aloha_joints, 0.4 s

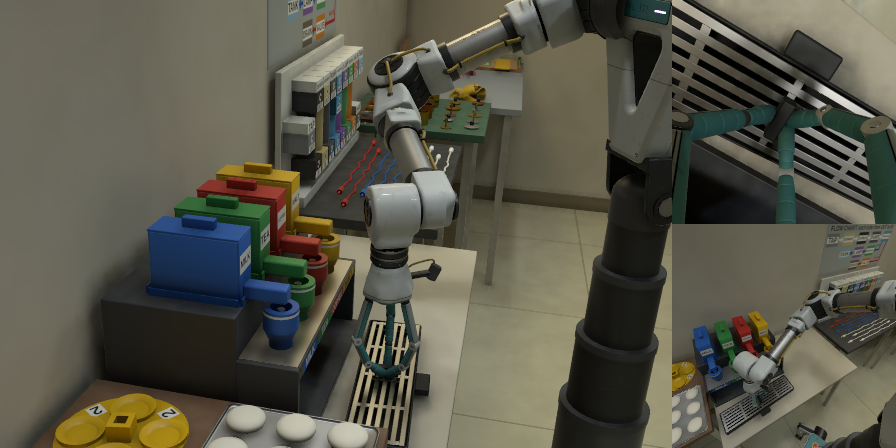R joints 63 20 -105 101 62 -74 19, 441 25 38, -4 -1 -100, 35 94 -3, 7, tips 0 -15 198, 5 6 197, -5 6 196. Torso joints 458. Base. Camera 765 1079 742, -20 -91 -37, -98 20 3
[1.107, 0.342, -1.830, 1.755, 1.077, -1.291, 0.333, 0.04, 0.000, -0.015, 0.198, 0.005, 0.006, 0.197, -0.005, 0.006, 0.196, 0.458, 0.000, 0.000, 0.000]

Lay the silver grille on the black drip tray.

[1.095, 0.336, -1.835, 1.735, 1.068, -1.280, 0.327, 0.00, 0.000, -0.003, 0.195, -0.003, -0.002, 0.193, 0.001, -0.001, 0.193, 0.458, 0.000, 0.000, 0.000]
